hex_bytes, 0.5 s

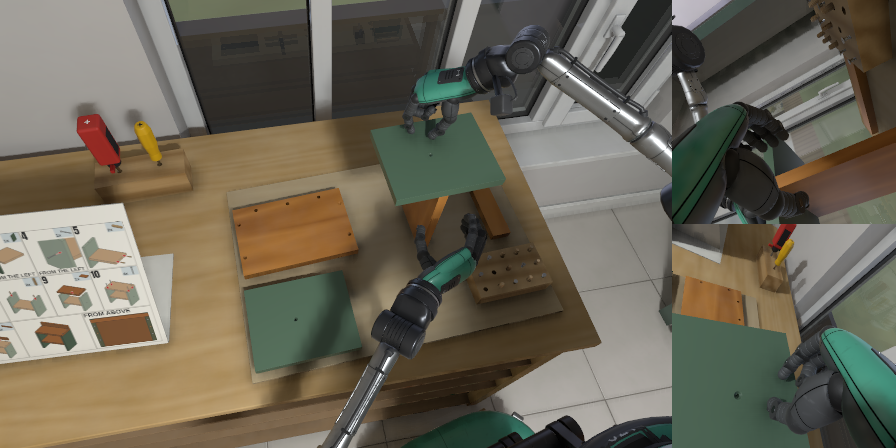R 161 634 563, -8 100 -3, -96 -7 28, 12, tips 14 28 124, 15 66 125, 7 44 74, -10 40 66, -21 39 59. L 195 707 397, -4 14 99, -100 8 -5, 62, tips 15 -8 124, 21 -85 126, 4 -85 125, -12 -86 122, -28 -87 109. Base. Camera 880, 1 87 50, 100 -1 0

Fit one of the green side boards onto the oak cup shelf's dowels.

800800800800800800D628008008008008008008008008008008008008008008008D57BC9A86D75C88E85A4800800800800800800800800800800800800800800800800800800
